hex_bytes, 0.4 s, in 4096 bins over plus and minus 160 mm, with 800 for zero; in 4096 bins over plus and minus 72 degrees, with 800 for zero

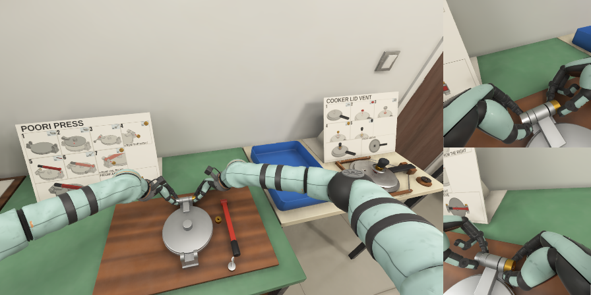R -80 566 411, -66 61 -44, -17 45 88, 7, tips 14 25 104, 14 53 105, 5 36 57. L -148 564 398, 62 77 -14, 20 -32 -93, 8, tips 15 -24 104, 14 -52 105, 6 -37 59. Base. Head -13 33. Camera 610, 1 63 78, 100 -2 0

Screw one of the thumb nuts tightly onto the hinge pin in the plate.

81080B8079E180A9F8EA680276582B7F289482B80180180C81582680FA2C80E9AAE5380D8B682F7EC7608278017FF80B800800800800800
